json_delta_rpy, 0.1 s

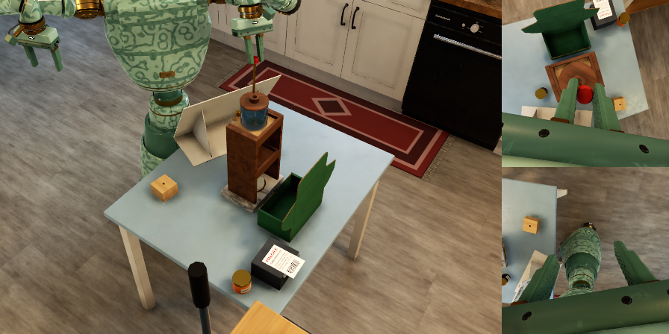R 377 -367 541, -2 0 -100, -48 -88 1, 72. L 552 238 579, 37 3 -93, 18 -98 4, 20. Base. Camera 1754 -96 1402, -67 18 -72, 25 97 1

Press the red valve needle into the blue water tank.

{"left": {"position": {"x": 0.7, "y": -0.2, "z": -2.3}, "rotation": {"roll": 0.3, "pitch": 0.2, "yaw": 0.0}, "grip": 0.00}}
